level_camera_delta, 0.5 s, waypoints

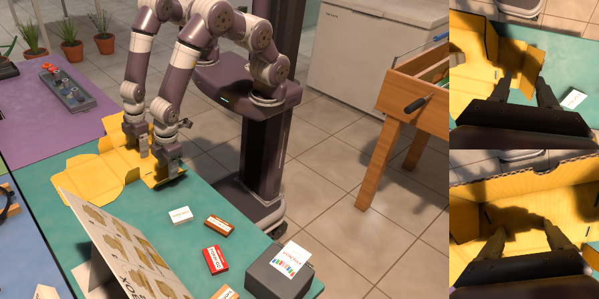R -295 750 971, -5 100 -4, 64 0 -77, 80. L -163 703 807, -5 100 7, 63 9 -77, 50. Base. Camera 765, 1 61 79, 100 -2 0

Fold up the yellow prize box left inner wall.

R500511500501500500501 L517543476502500501499 B500500500
